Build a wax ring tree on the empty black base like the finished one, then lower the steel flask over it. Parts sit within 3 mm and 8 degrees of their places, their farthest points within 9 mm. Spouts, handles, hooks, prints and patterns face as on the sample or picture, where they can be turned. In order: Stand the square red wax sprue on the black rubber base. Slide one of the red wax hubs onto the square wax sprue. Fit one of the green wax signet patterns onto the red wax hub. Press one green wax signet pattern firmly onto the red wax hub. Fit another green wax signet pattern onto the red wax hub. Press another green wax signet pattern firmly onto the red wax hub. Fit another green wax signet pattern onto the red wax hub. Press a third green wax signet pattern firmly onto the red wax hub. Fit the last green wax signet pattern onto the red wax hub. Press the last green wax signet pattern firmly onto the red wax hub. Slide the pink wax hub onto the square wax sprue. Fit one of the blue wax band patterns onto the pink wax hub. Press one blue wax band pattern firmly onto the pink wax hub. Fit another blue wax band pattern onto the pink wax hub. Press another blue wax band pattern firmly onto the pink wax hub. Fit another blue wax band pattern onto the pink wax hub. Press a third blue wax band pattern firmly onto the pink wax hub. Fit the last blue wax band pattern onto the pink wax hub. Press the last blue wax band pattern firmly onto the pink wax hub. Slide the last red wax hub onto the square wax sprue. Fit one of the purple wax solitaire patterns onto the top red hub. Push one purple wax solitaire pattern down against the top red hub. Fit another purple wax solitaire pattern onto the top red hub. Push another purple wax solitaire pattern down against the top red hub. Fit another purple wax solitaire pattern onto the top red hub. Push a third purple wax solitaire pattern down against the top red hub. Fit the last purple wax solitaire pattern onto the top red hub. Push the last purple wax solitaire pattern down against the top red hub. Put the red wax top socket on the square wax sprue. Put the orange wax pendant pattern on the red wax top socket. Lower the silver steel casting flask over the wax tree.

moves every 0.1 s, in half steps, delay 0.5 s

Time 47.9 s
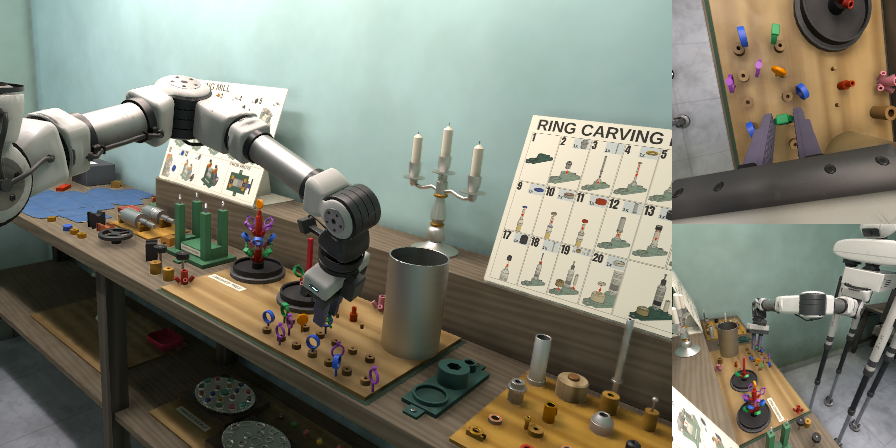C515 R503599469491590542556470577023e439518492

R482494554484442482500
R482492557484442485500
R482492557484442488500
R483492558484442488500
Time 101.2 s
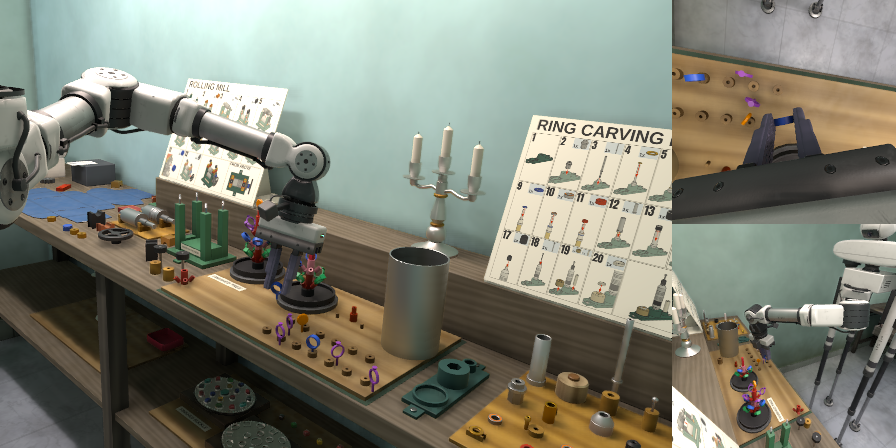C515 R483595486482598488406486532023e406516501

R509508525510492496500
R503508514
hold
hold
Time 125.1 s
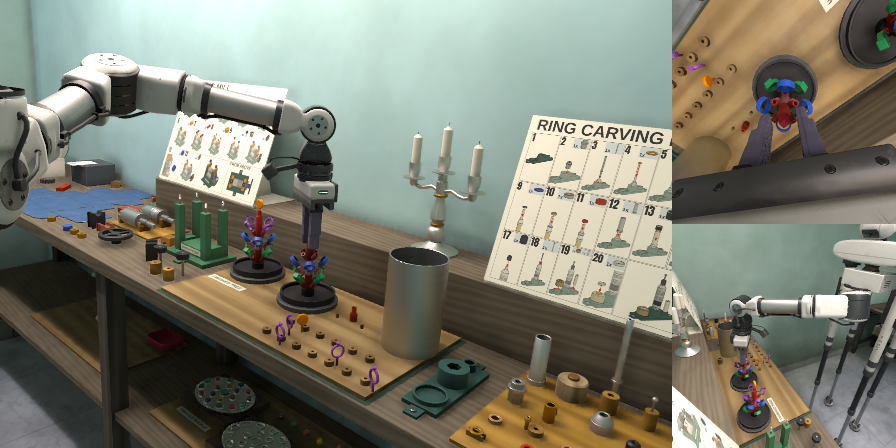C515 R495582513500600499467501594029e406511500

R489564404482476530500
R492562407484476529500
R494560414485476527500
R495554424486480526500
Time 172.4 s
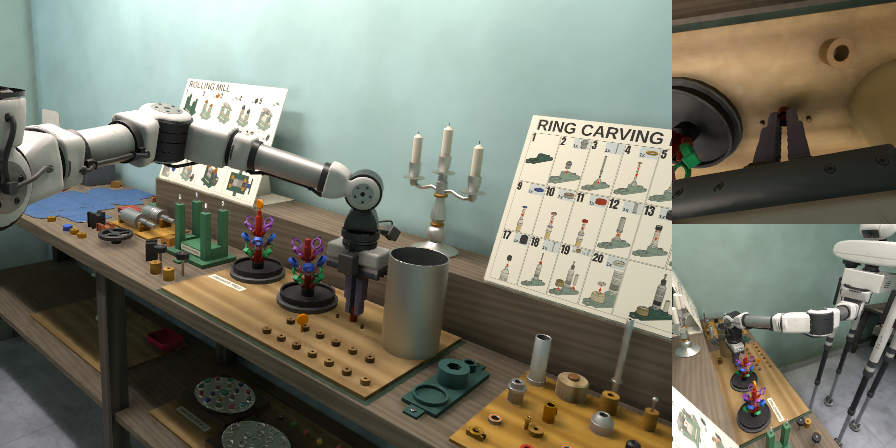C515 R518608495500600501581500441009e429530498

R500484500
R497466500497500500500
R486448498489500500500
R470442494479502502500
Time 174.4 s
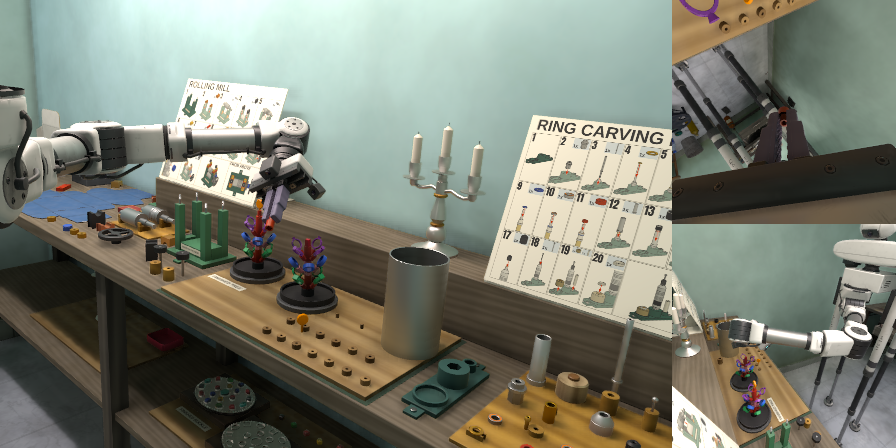C515 R477563487492549413580451465008e399539504

R509504508513500501500
R516506518527498501500
R523508528541494500500
R528512535552492500500
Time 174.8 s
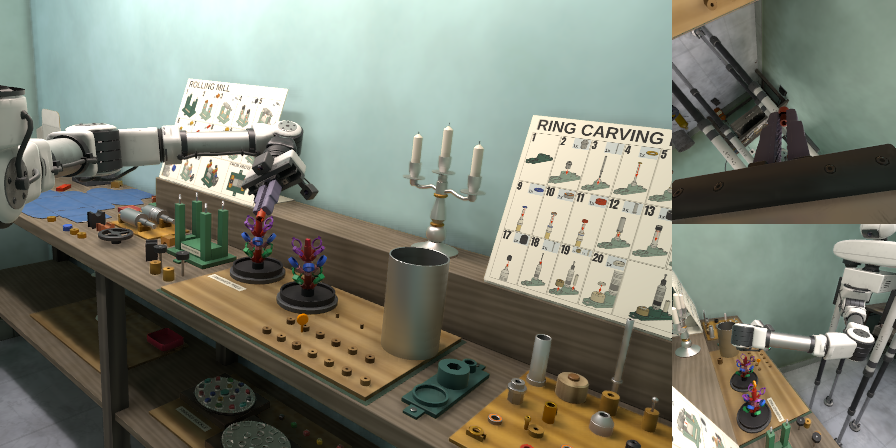C515 R474561487491543410580449468008e396540504

R529512539558492500500
R531512540559492499500e506434494
R532512539558492497500e503434491
R534510540558490497500
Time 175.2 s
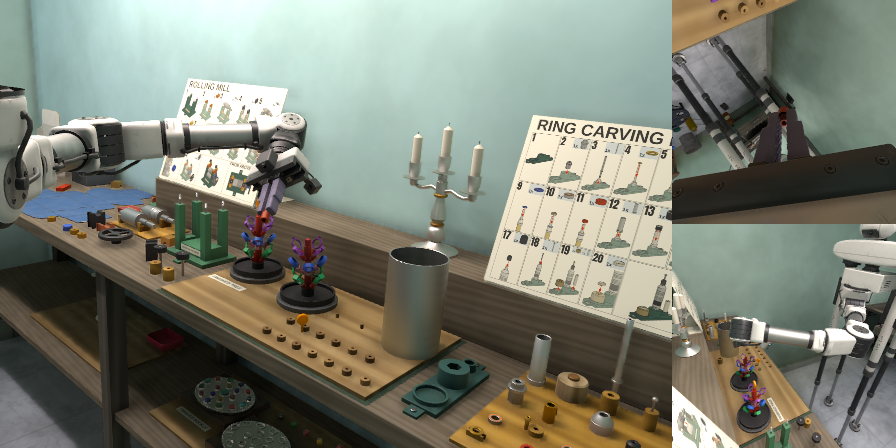C515 R476562489491553416581454463008e398537504

R531510540558490497500
R531510540558490494500
R531510540556490493500
R529508539554490493500
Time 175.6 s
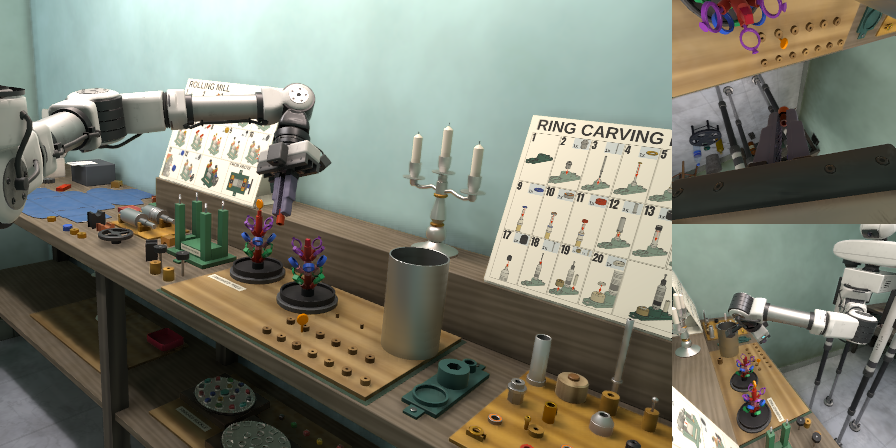C515 R483564497496582444583471452008e399526503

R522510529541492495500
R515512519525494497500
R507510510513498498500
hold
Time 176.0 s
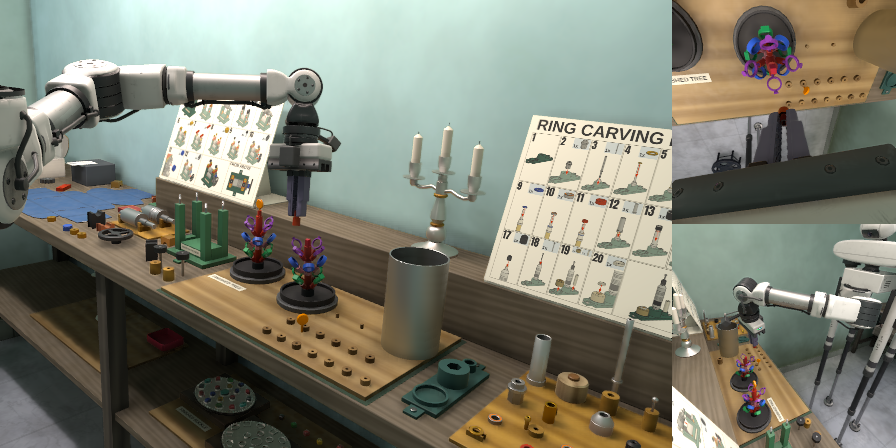C515 R489566505502598481586489450008e399514501

hold
hold
R499512501
R500524503
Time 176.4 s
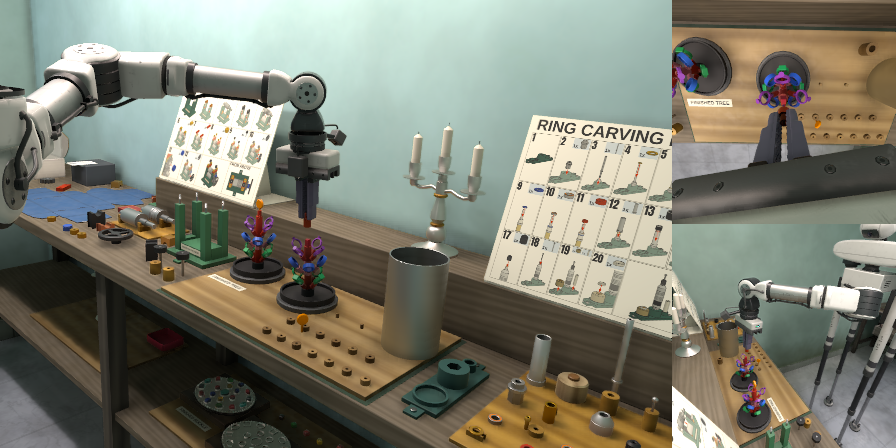C515 R493568511505600506588498452008e400508499

R500528503
R501524501
R500518500
R500514500
R501510501
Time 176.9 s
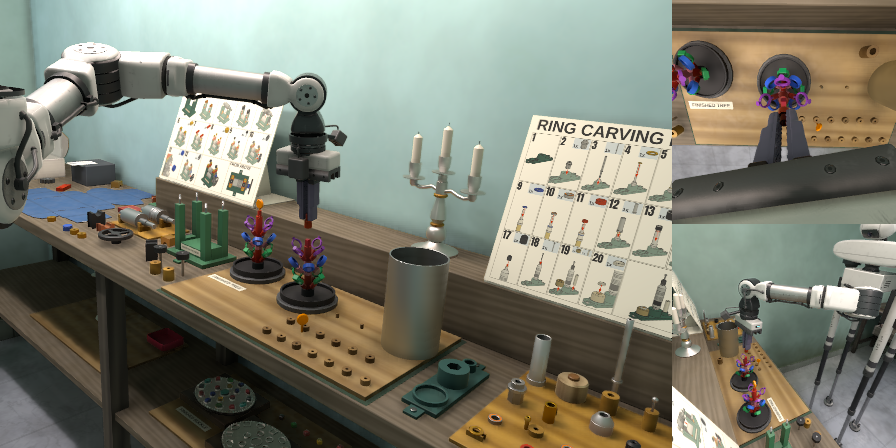C515 R493569511505600508588499452008e400508499

R501508501
R500508500499500501500
hold
hold
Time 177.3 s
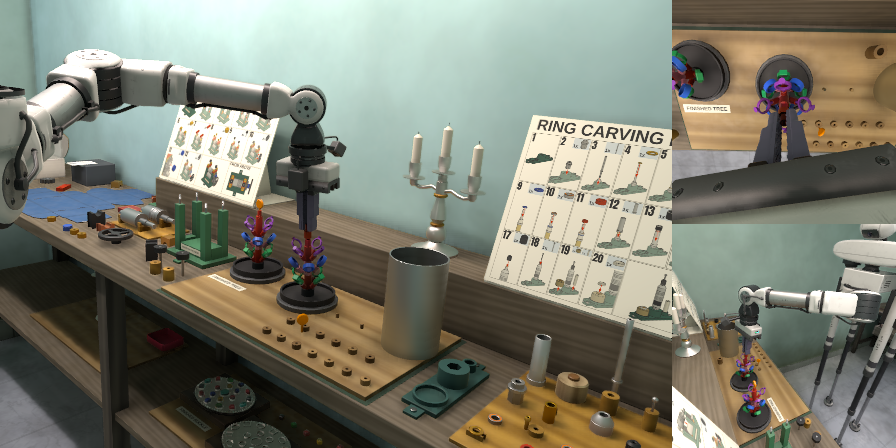C515 R494574511505600508588499452008e400510500

hold
R499492501
R497478500
R499466499
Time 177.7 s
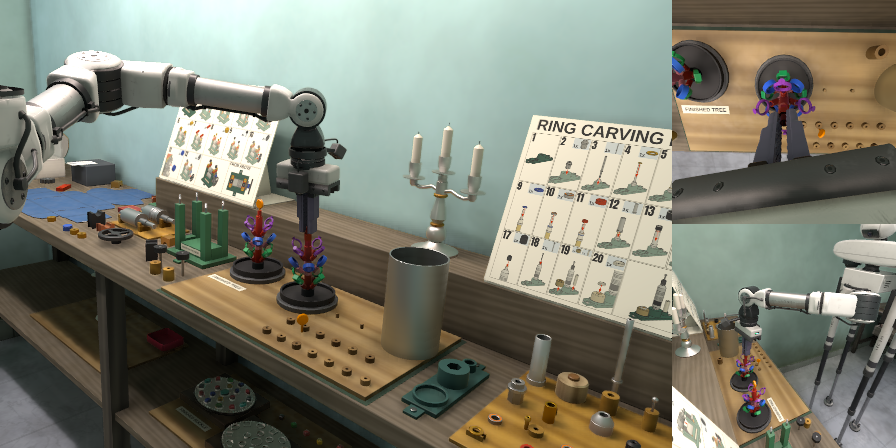C515 R494575511505600508588499452008e401511500

R498466496
R499478499
hold
hold
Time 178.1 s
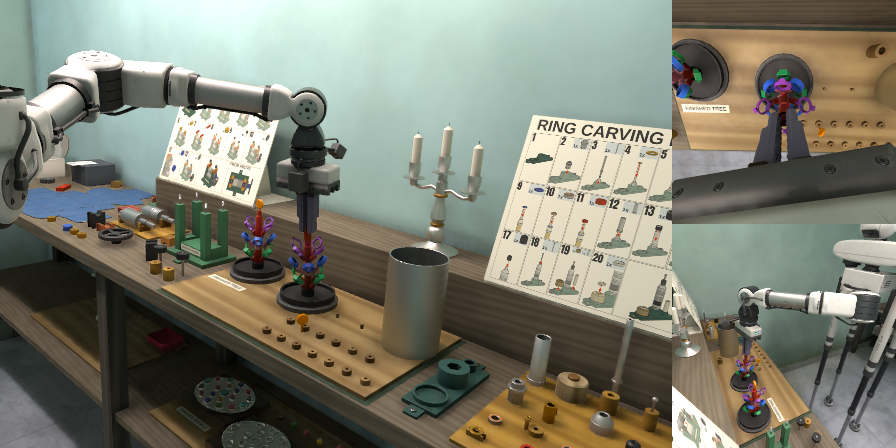C515 R494574511505600507588499452008e401511500

hold
R501510499501500499500
R503522500
R501526501
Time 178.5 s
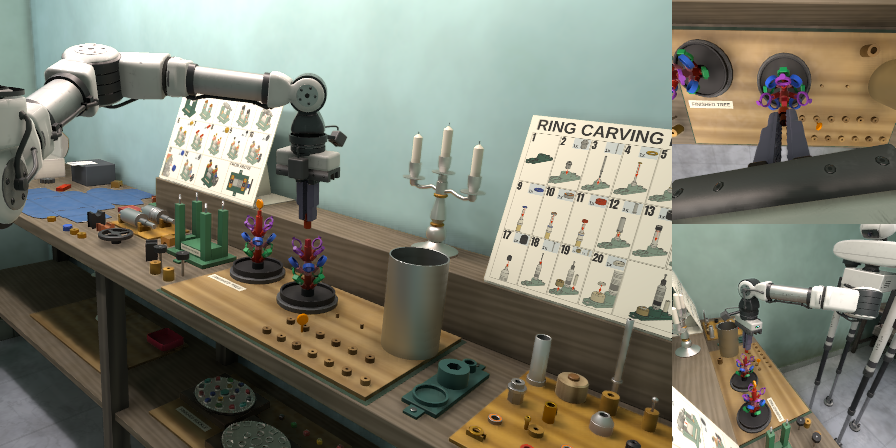C515 R493569511505600507588499452008e400508499

R501524501
R500518500
R500514500
R501510501503500500500
R501508501
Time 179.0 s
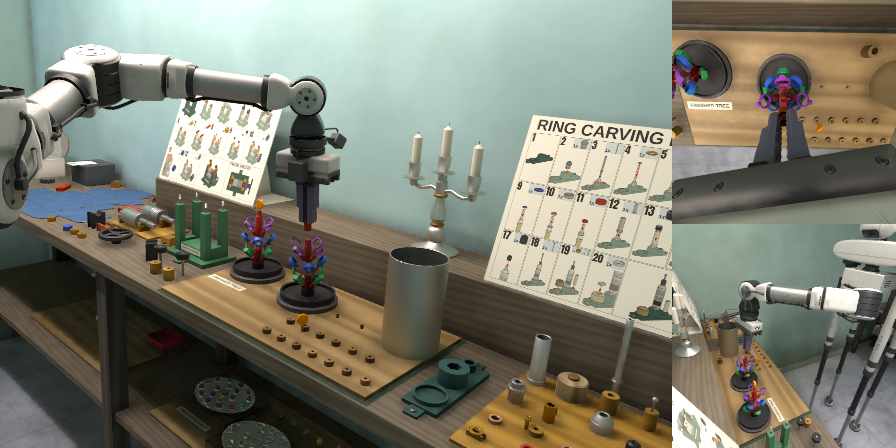C515 R493571511505600508588499452008e400509499

R500506500
hold
hold
R500502500
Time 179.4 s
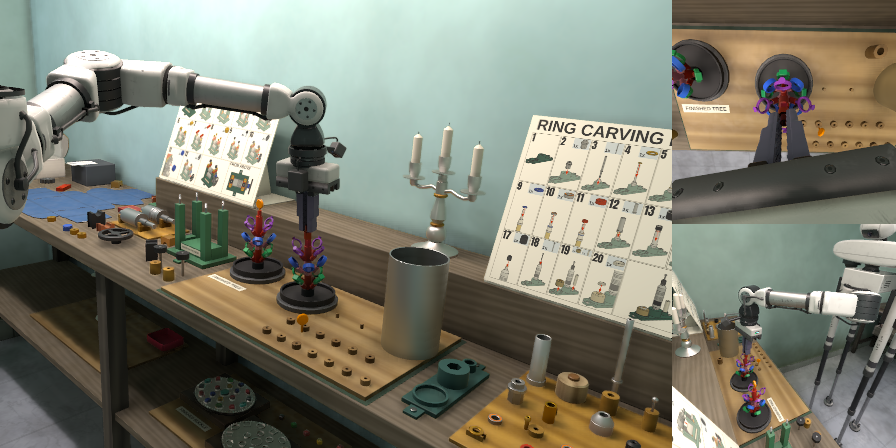C515 R494575511505600508588499452008e400511500

R501502501497500500500
R503504506494500503500
R506506508490502504500
R506510511489502506500
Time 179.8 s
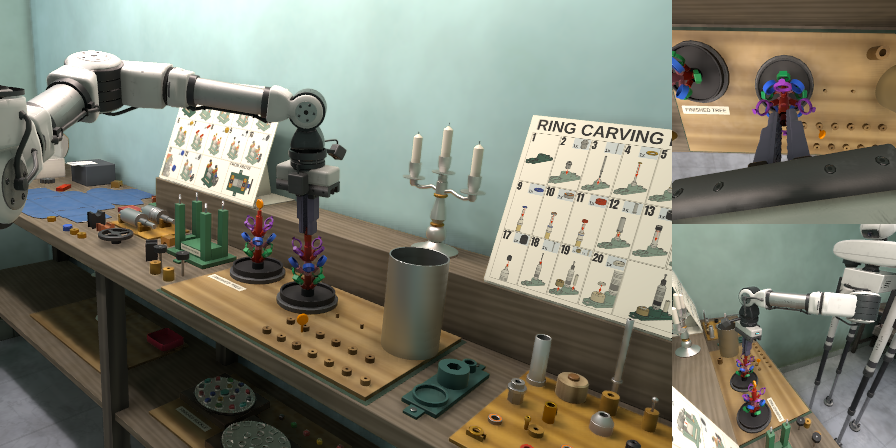C515 R494576511505599509588499452008e401511500

R506514511490500504500
R504518507
R500518503497500503500
R499518501
R500520500
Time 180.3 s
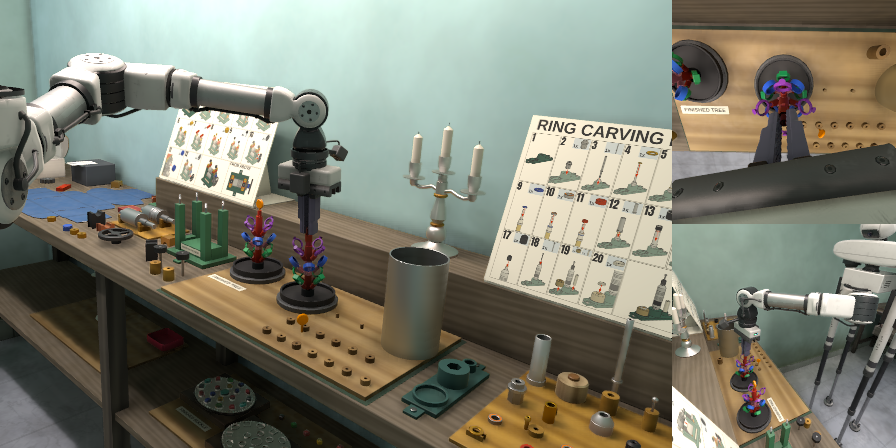C515 R494576512504600505588499452008e402512500

R501518501
R501516501
R500508500
R500502500
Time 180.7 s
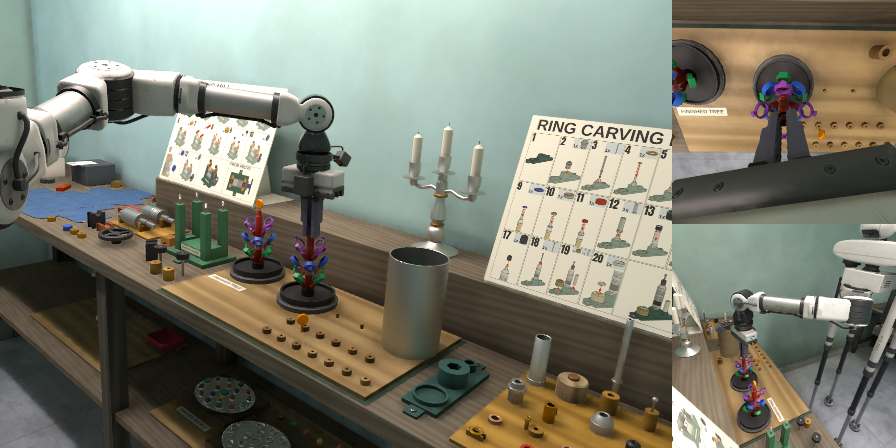C515 R495578513502600501588499452008e405514501

R500500500
hold
R500500500
hold
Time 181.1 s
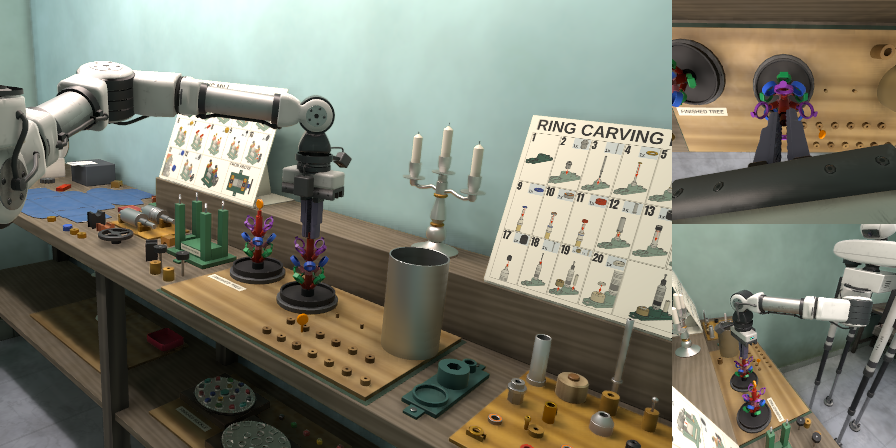C515 R495579514501600501588499452008e405515501

hold
R500498500
R500496500
R500504500
R500512500
R500520500
R500526500
hold
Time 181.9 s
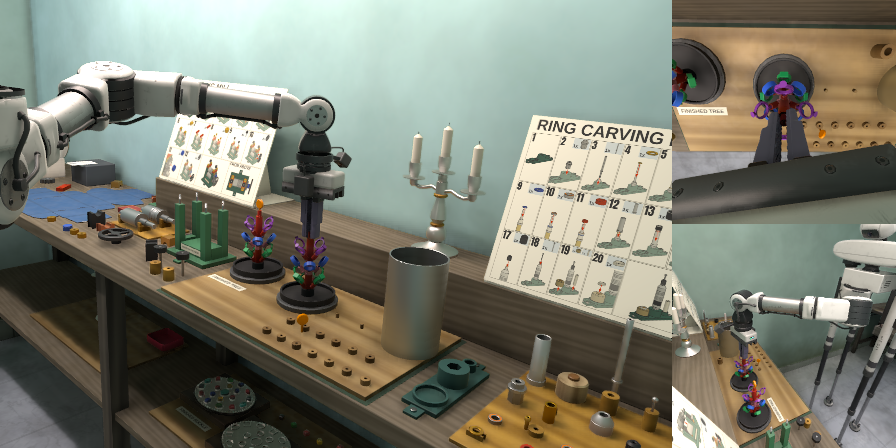C515 R495578514501600500588499452008e405514501

R499524501
R499514501
R499502501
R500500500
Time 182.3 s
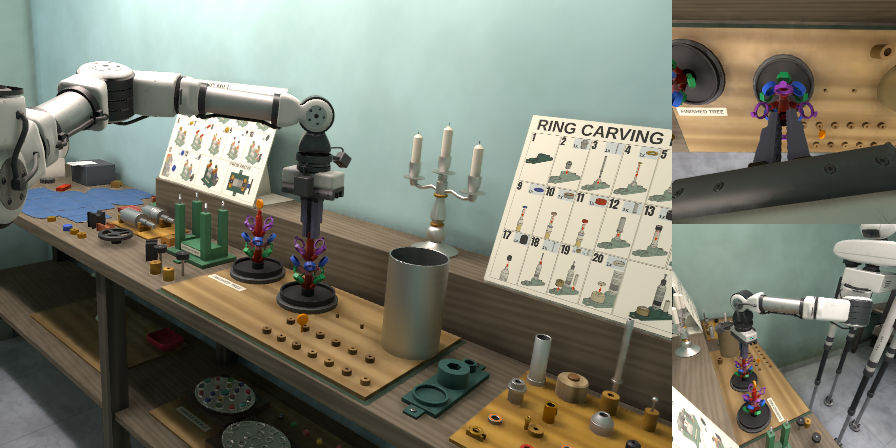C515 R495579513501600501588499452008e405515501

R500500500
hold
hold
R500500500500500500511
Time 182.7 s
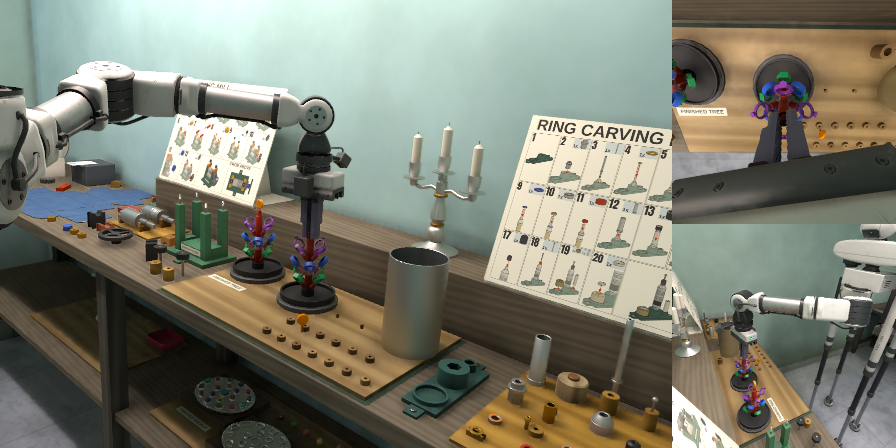C515 R495579513501600501588499452008e405515501

hold
hold
hold
hold
hold
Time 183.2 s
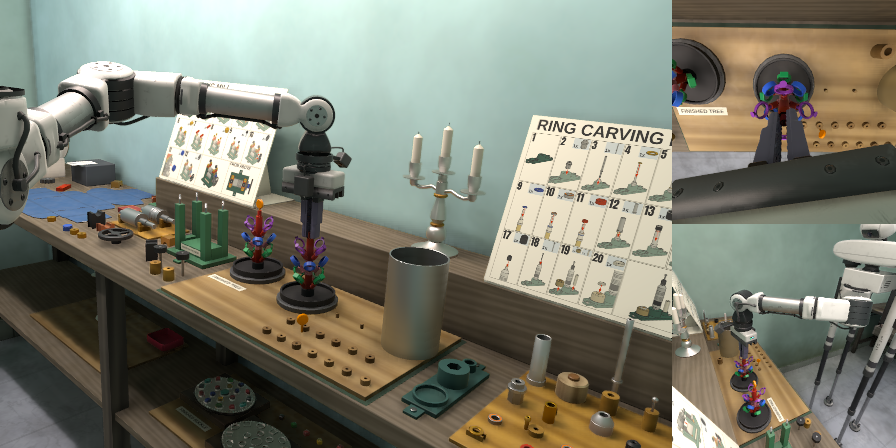C515 R495579514501600500588499452008e405515501

R498484496500498500500
R497472486501494501508
R488486458500480506500
R477512428497466509500e494478494
R474532409497456511500
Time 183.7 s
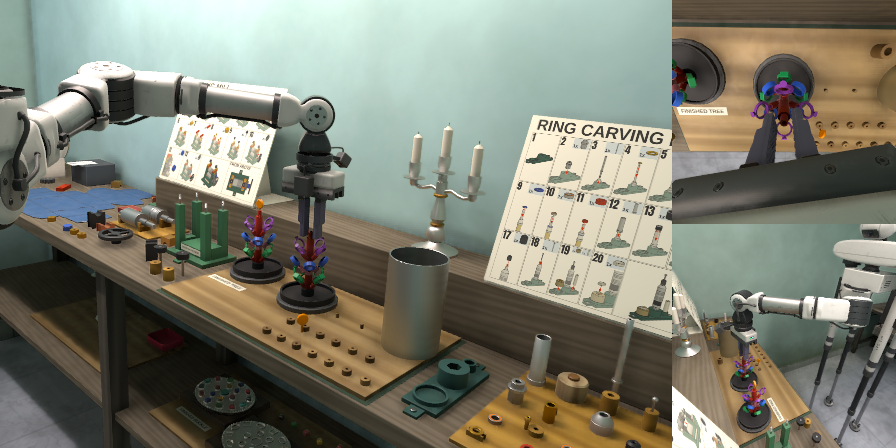C515 R495578514501600500588499452019e405515501

R475542404499450513500
R489558410499446516500
R504572424499442516500
R517578439500446514500
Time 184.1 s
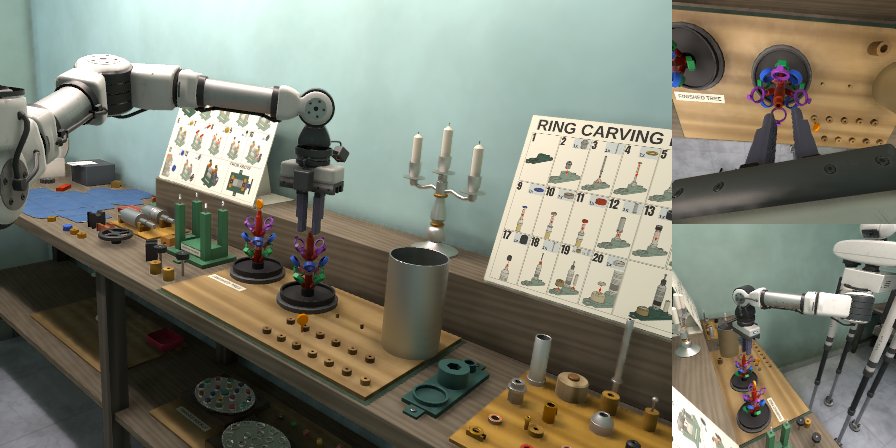C515 R493576508499600500592501460023e404512500

R520572456502454513500
R519554471503466508500
R514536483503478506500
R505518491
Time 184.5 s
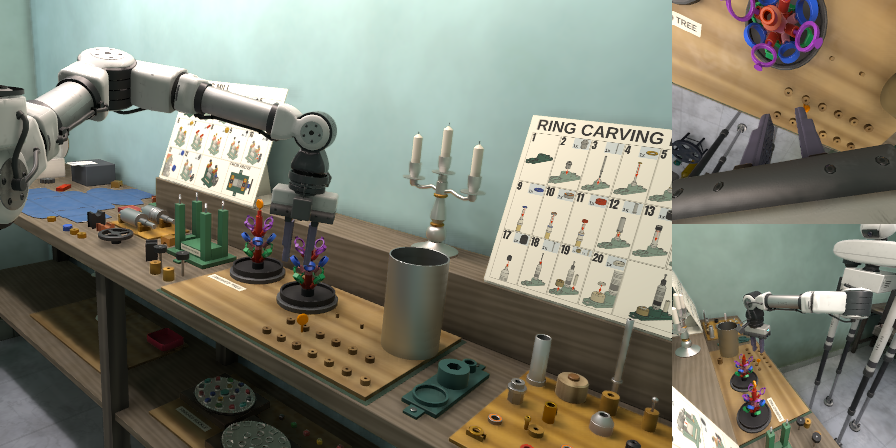C515 R490586489489599498599510495027e406509499

R503504497500496500500
hold
R499498501500500500500
R499502501
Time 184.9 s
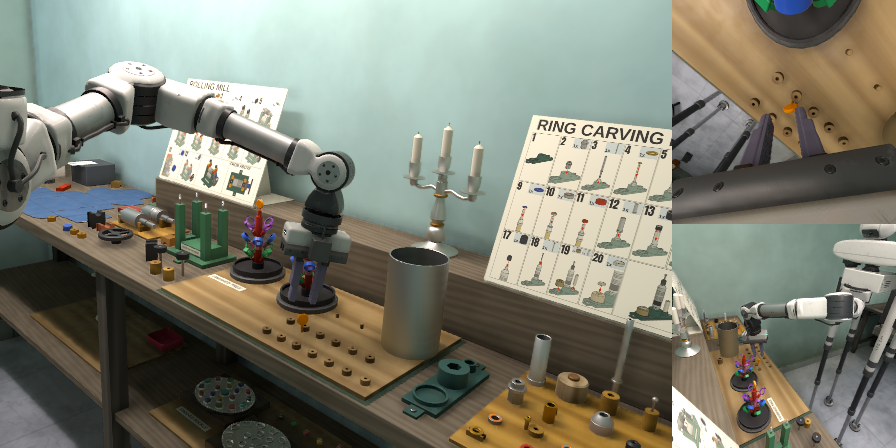C515 R493599480483598495595518525027e418514499

R500510500
R500520500
R500526500
R499528501
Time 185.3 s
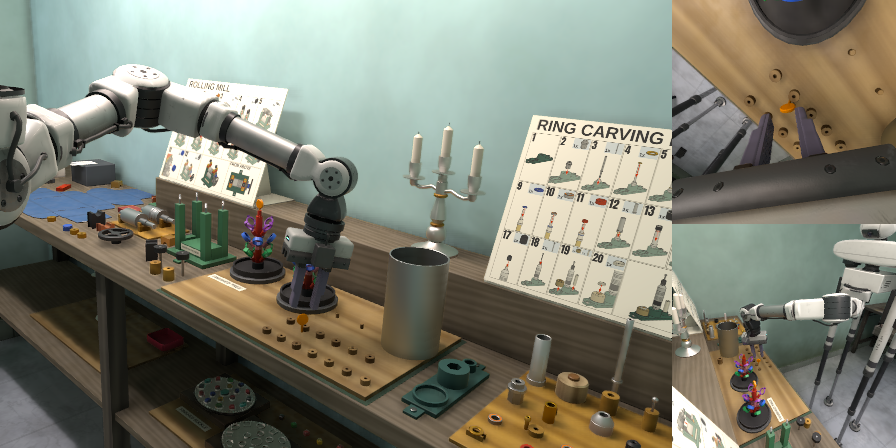C515 R494600480482598495594518528027e419515499

R500526500
R500520500
R500512500
hold
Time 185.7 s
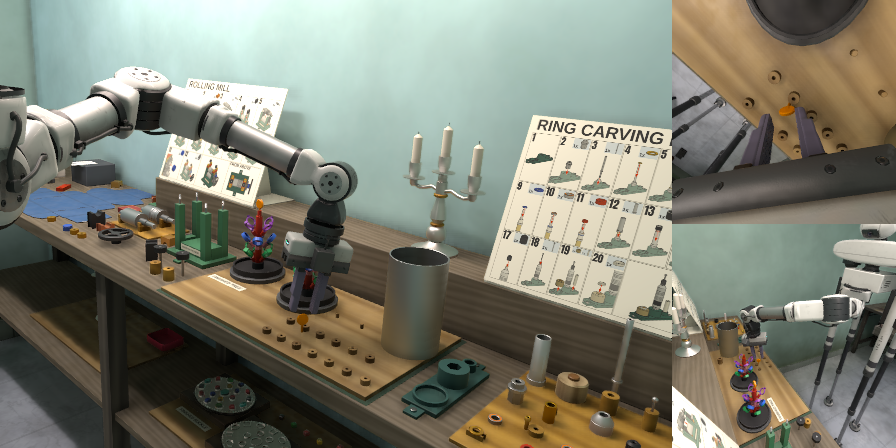C515 R494603480482598495594519528027e420516499

hold
R500500500500500500491
hold
hold
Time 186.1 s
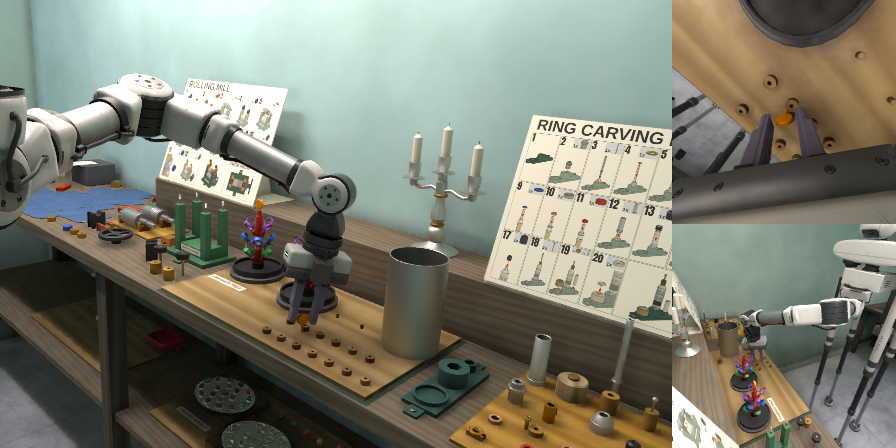C515 R494608480482598495594519528027e420519499

hold
hold
hold
R501482501
R500462506500504500500
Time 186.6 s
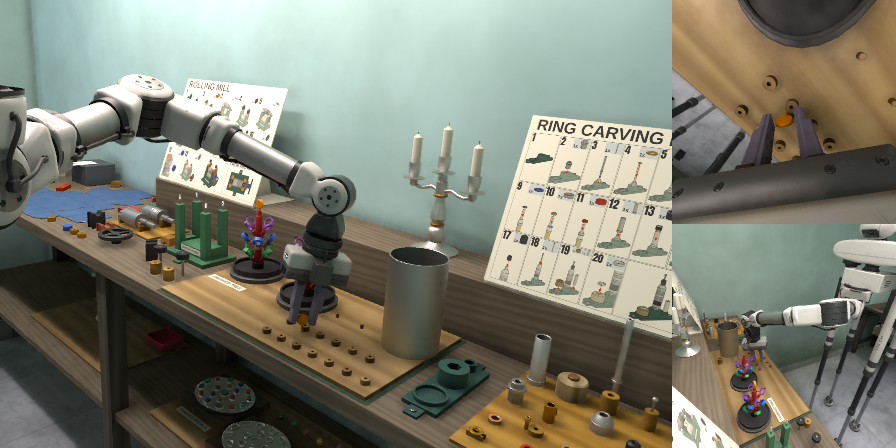C515 R494608480482598495594519528020e421519499

R499442521500518500500
R501430537500532497500
R500420552500544497500
R500414561500552497500
R500412564501556499500
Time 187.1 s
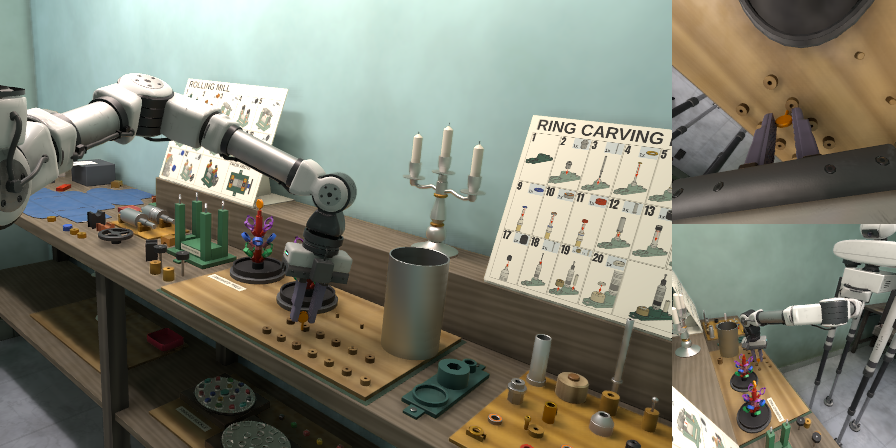C515 R494606480482598495594519527020e420519499

R502414565501556499500
R502416568501558501500
R502424571501560501500
R502444568503558503500e498480493
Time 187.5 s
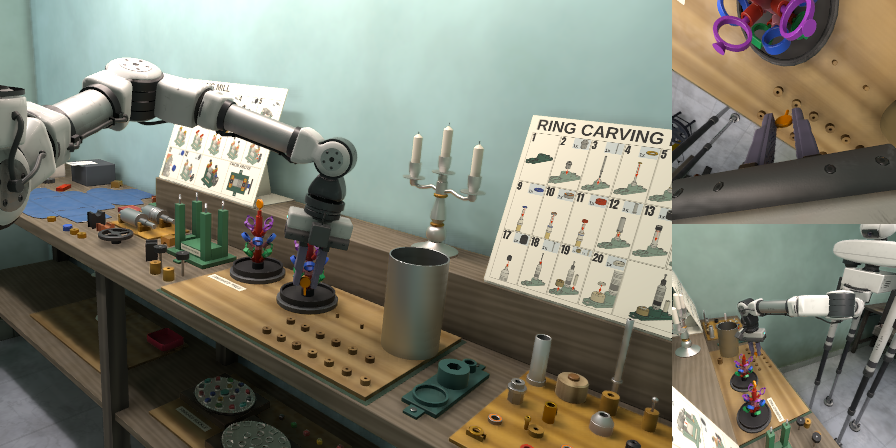C515 R494591488483599499598517503020e417513499

R503466561503552503500
R502494544503538503500
R502512524501522501500
R500516508
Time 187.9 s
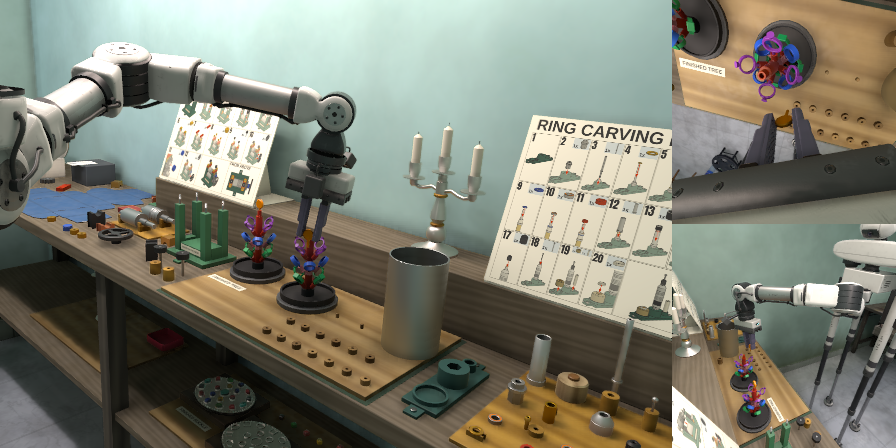C515 R494573502484599507592517464020e413507497

hold
hold
hold
R501502499
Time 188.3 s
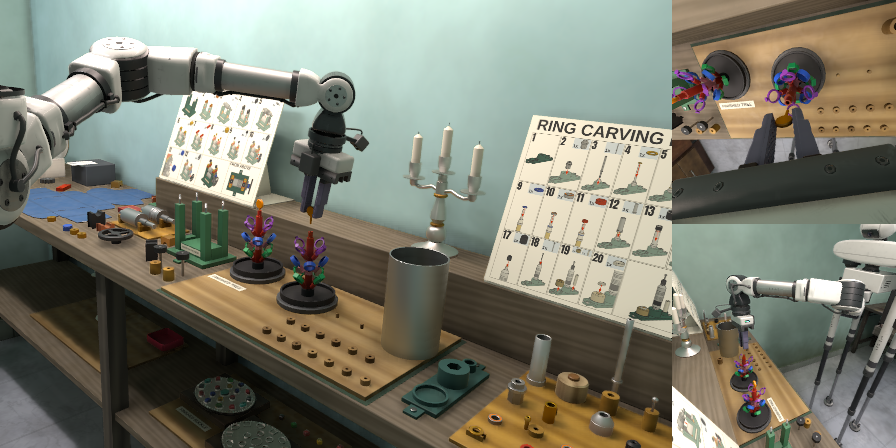C515 R495568513486598513575519437020e413505497

R501504499
R501506499
R500508500
R500510500
R500508500
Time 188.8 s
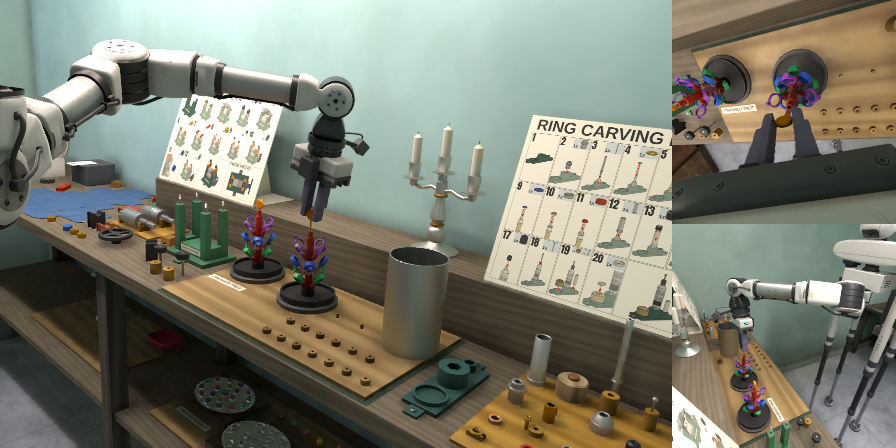C515 R495569514486598513574519436020e413506497

R500506500
R501506501
hold
R503504503499500501500
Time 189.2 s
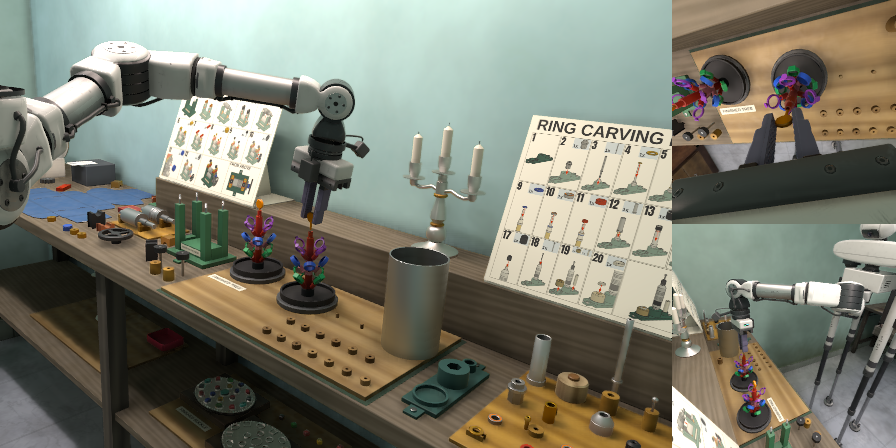C515 R495570514486598513574519436020e413506497

hold
hold
hold
R500506500
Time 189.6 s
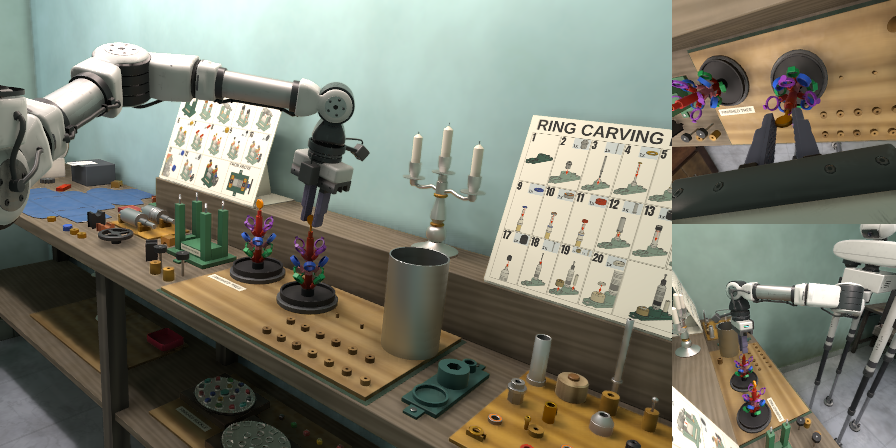C515 R495572514486598513574519436020e413507497

R500510500
R500512500
R500512500
R500510500
hold
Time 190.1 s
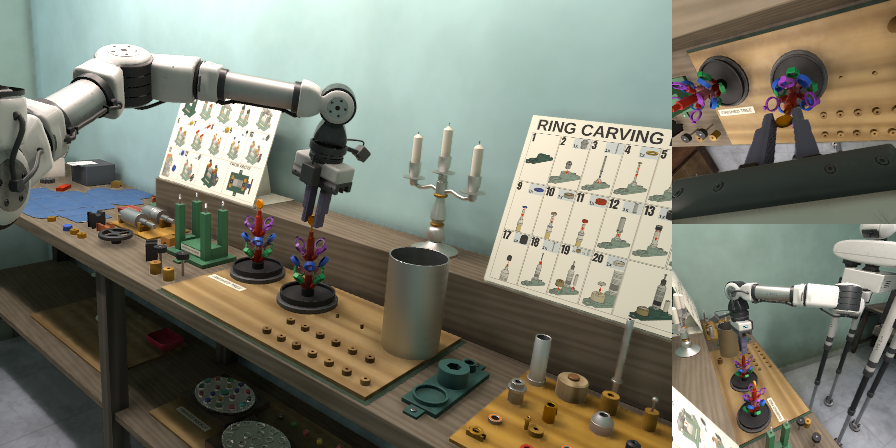C515 R495572514486598513574519436020e414507497

R500506500
hold
R500502500
R500500500
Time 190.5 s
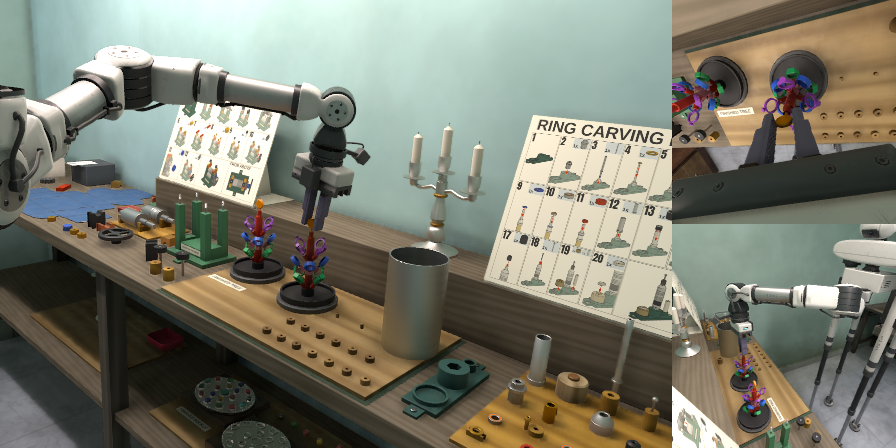C515 R495574514486598513574519436020e414508498

hold
hold
R500500500500500500510
hold
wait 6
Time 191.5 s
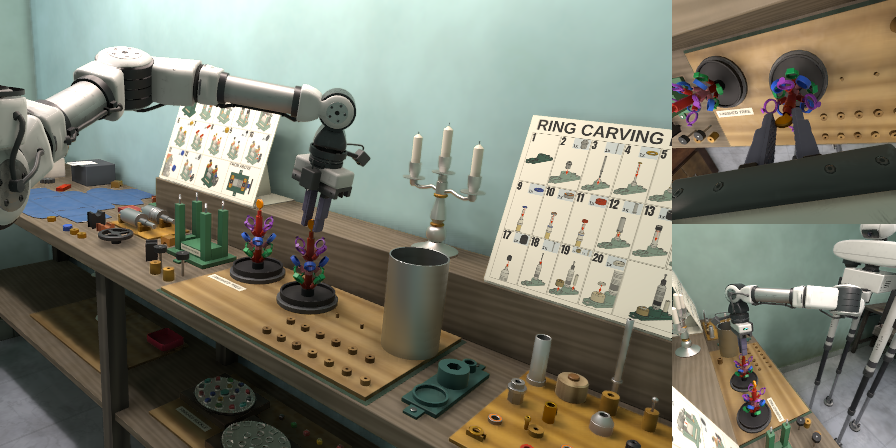C515 R495574514486598513574519436020e414508498

R500484500
R503470497500500500540
R522464480499498499540
R547468459496498496540
R566476442496496493540
R573486435496496493540
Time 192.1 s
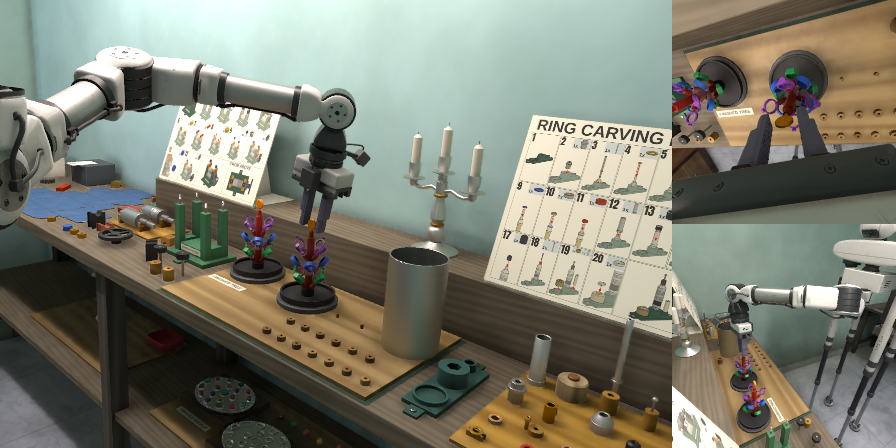C515 R495574514486598513574519436030e414508498

R575492433496496493540
R576494432494496492536
R576498432494496492500
R576504432493496493500
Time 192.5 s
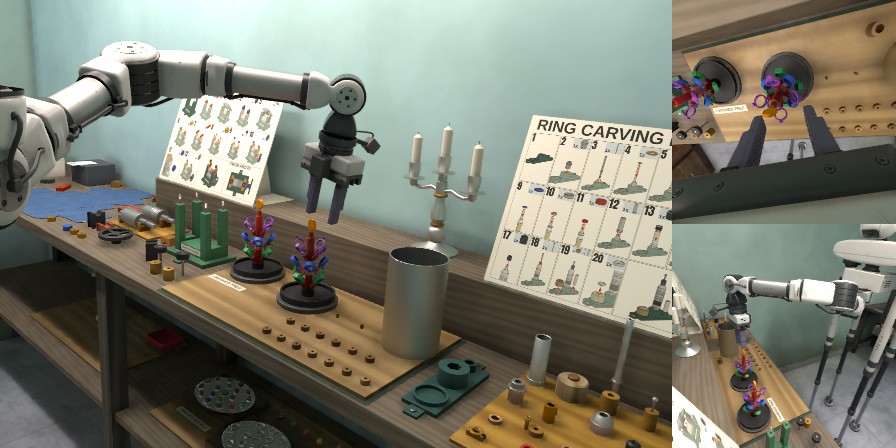C515 R501567509487599511575517436053e417506496

R576508432493496493500
R575510433494496492500
R569510439496496493500
R562510446496498493500
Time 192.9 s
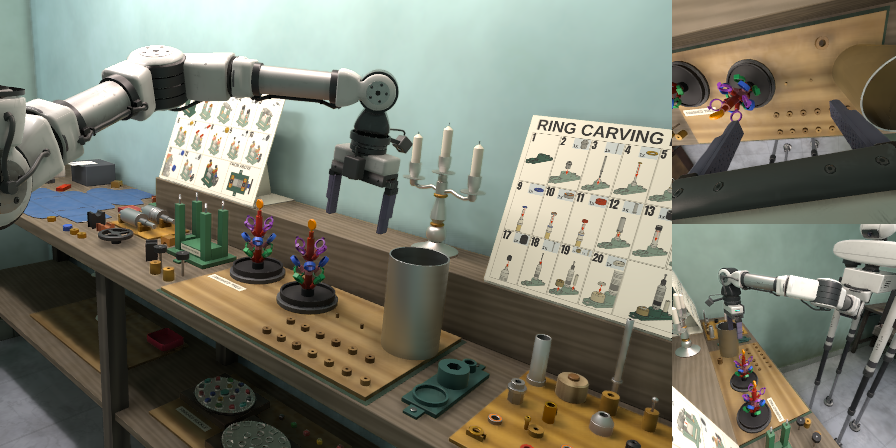C515 R517565495492599507578511438109e430507493

R547508459497498494500
R529506472
hold
R503500497
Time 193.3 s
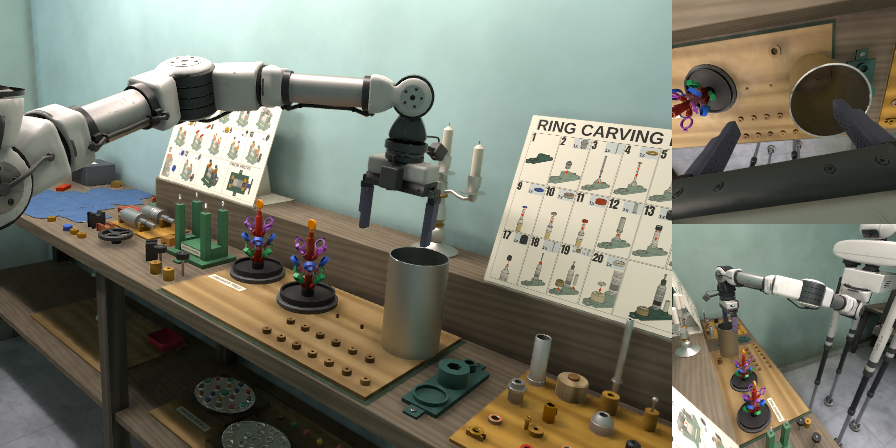C515 R532567481497600503580504440110e443510487

R501500501
hold
R500504500
R500514500
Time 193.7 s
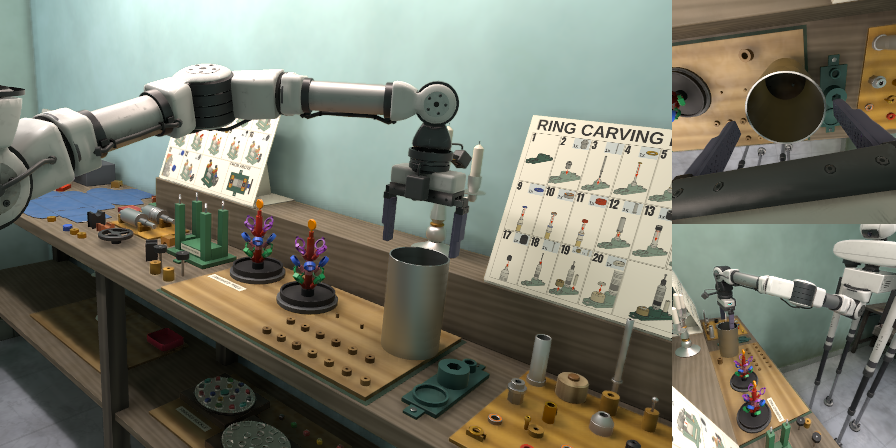C515 R541568473499600501581501441110e451513482

R499528501
R499538501
R501542501
R501540501
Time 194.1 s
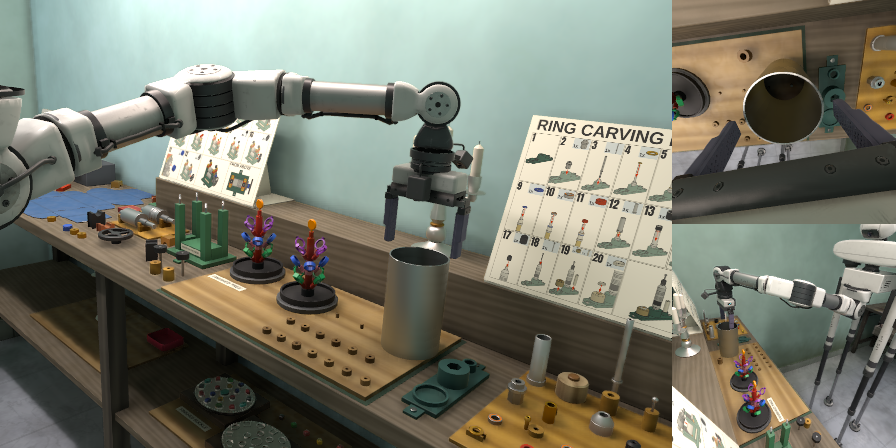C515 R541568473499600501581501441110e452513482

R500532500499500499500
R500518500
hold
hold
